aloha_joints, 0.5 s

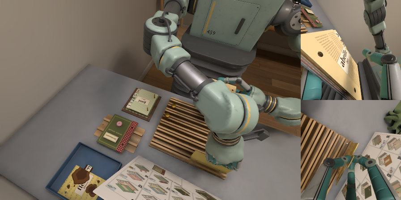R joints 92 -5 -93 56 -101 85 -150, 566 156 126, -1 34 -94, 100 7 2, 0, tips 0 -7 145, 5 4 145, -4 4 145. L joints 26 59 -44 131 -55 36 -82, 341 66 182, 5 -100 -2, 0 -2 100, 65, tips 0 41 147, 35 -21 146, -35 -20 147. Torso joints 317. Base. Camera 770 4 588, -53 -26 -81, -47 88 2
[0.453, 1.025, -0.763, 2.281, -0.958, 0.632, -1.435, 0.46, 0.000, 0.041, 0.147, 0.035, -0.021, 0.146, -0.035, -0.020, 0.147, 1.611, -0.086, -1.618, 0.979, -1.758, 1.479, -2.612, 0.00, 0.000, -0.007, 0.145, 0.005, 0.004, 0.145, -0.004, 0.004, 0.145, 0.317, 0.000, 0.000, 0.000]

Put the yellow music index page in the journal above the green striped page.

[0.454, 1.025, -0.763, 2.281, -0.958, 0.632, -1.434, 0.46, 0.000, 0.041, 0.146, 0.035, -0.019, 0.147, -0.036, -0.020, 0.147, 1.659, -0.086, -1.609, 0.971, -1.736, 1.522, -2.629, 0.37, 0.000, 0.026, 0.117, -0.033, -0.019, 0.100, 0.034, -0.019, 0.098, 0.317, 0.000, 0.000, 0.000]
